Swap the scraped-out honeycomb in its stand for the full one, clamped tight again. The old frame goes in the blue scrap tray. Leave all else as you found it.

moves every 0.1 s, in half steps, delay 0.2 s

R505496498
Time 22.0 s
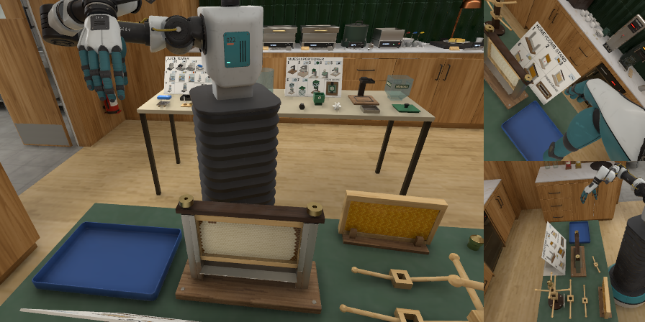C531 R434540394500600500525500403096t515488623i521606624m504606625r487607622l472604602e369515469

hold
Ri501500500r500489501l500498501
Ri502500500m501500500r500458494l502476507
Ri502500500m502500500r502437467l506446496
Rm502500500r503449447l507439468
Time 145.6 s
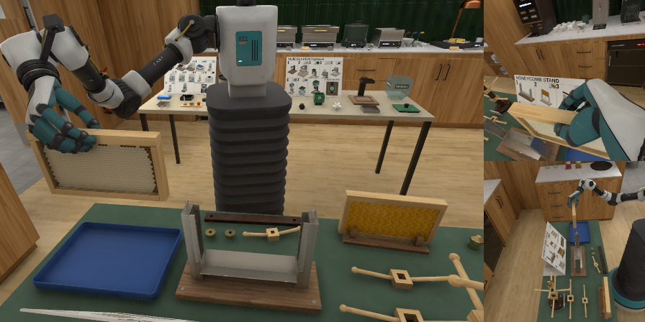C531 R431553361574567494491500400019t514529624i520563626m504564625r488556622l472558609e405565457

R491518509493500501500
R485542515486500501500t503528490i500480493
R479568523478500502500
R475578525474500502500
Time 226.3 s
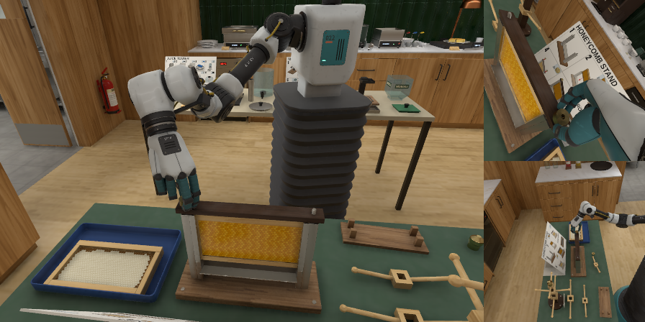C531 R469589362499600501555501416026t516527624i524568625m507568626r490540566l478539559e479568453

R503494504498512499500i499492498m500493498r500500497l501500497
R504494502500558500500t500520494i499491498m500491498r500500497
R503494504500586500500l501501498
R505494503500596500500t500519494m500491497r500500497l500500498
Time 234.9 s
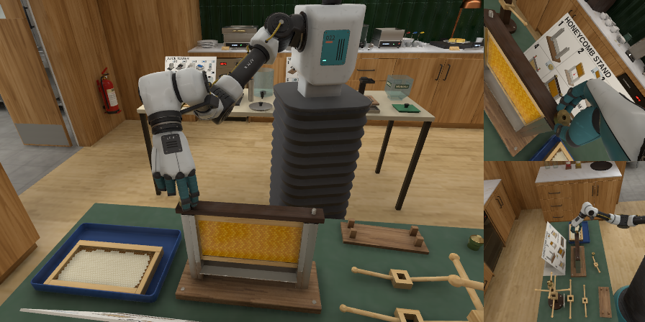C531 R470589362500600500533500406021t514529624i524563625m507567625r490541557l478541551e479571456

R499496502499570502500
R497494501502568501500
R496494503502556501500
R495494504501538503500t509529488m499483493
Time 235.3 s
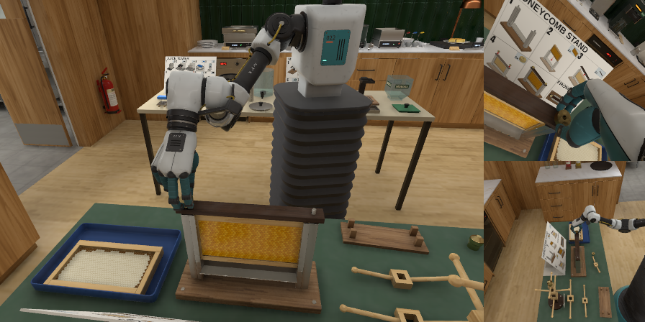C531 R470589362501600499479500402020t512530623i525563625m506568625r490543556l478542551e485578456

R500496504500488500500
Rt511529488i497490497
hold
hold
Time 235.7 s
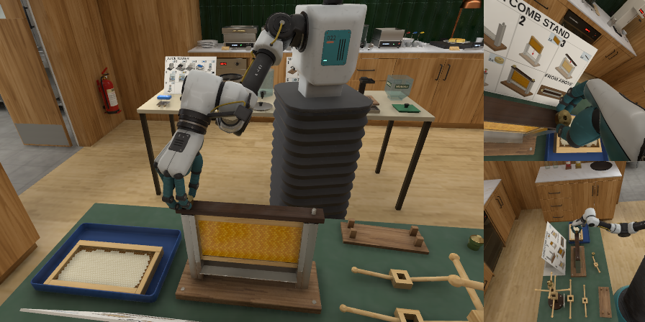C531 R470589361501600500459500409020t511530623i524562624m507568625r490543555l478542551e490580454

hold
R504496502500500500500t509529488
hold
hold
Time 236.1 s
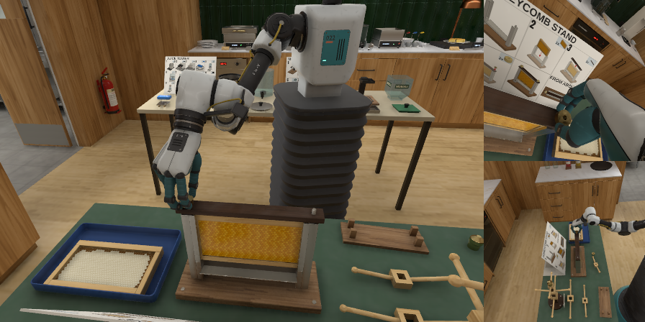C531 R470589362501600500465500406020t513530623i524563625m506568625r490543555l478542551e489579454

hold
R501496503t507521493i498492498m499487496
R501496503500504500500t502506499i500498500m500496499
Rt500499500i500501500m500501500
R501496503502500501500t500497500i500503500m500503500
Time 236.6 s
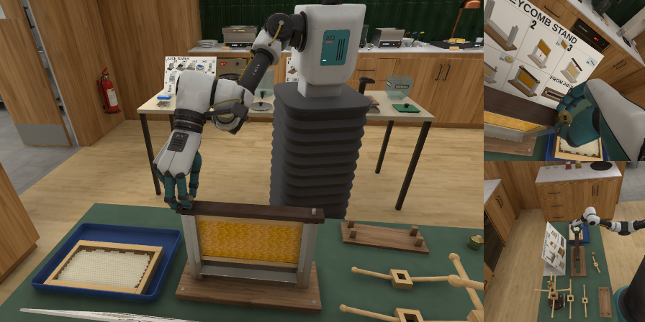C531 R470589362501600500466500406020t514530623i524563625m506568625r490543555l478542551e489579454

R501488503t501494500i500506500m500505500
R501476503500500500500t501489500i499512500m500510500r500499502l500499501
R501464503m500506500r500498506l501498505
R504460502t501495501i500506500m500501500r500498505l500498504
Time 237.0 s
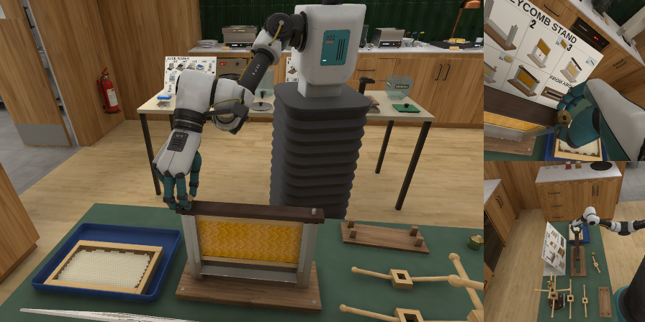C531 R470589362501600500465501406028t514526624i524567625m506572626r490543555l478542551e489579454

R504470502i500501500r500499507l501498506
Ri500499500r500499505
Rr500499504l501500504
Rr500500502l500500502
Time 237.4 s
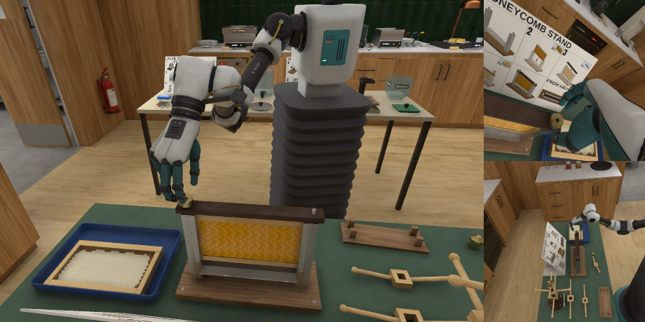C531 R470582362501600500465500406043t515518625i524576626m506576626r490541562l478540556e489576451

R503494506
R507490529
R514488555499496502500
R519492580499494502500
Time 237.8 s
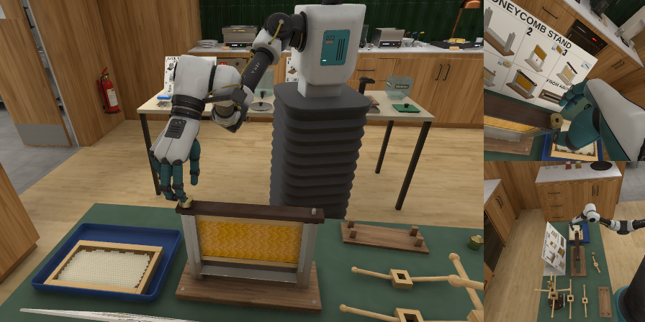C531 R470582362501600500465500406042t515518625i524575626m506576626r490540566l478539559e489576452

R524504592500492500500
R530540581503490499500
R531576557503488499500
R530598538501488498500
